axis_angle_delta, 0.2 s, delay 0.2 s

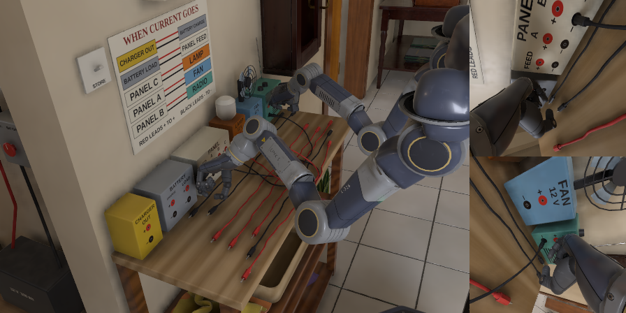R 611 -426 56, 3 -55 -83, 100 6 0, 8, tips 18 31 106, 18 64 108, 6 44 74, -10 40 66, -22 39 59. L 608 135 42, 0 55 -84, -100 1 0, 8, tips 18 -31 106, 18 -64 108, 7 -43 74, -10 -40 66, -22 -40 59. Base. Camera 61 919 757, 43 -74 -52, -88 -46 -7

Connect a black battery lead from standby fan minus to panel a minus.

right position: 0.0 -0.9 -1.3; rotation: 0.08 0.04 -1.00 5.0; gripper: 0.8; thumb: 0.1 0.1 0.0; index: 0.0 -0.1 0.0; middle: 0.0 -0.1 0.0; ring: 0.0 0.0 0.0; little: 0.1 0.1 -0.1
left position: 0.0 0.0 0.0; gripper: 0.8; thumb: 0.0 0.0 0.0; index: 0.0 0.1 0.0; ring: 0.0 0.0 -0.1; little: 0.0 0.0 -0.1
base: 0.0 0.0 0.0
